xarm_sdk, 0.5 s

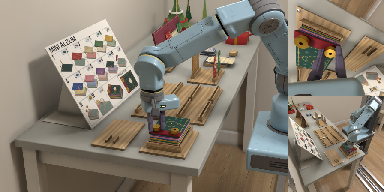R 438 383 70, 0 0 -100, 80 60 0, 23. Camera 27 1584 683, 32 -87 -38, -94 -33 -2
arm.set_servo_cartesian([437.9, 382.9, 69.9, -179.9, 0.2, 126.7])
arm.set_gripper_position(276)

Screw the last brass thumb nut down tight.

arm.set_servo_cartesian([438.8, 372.1, 67.7, -180.0, 0.0, 63.2])
arm.set_gripper_position(207)
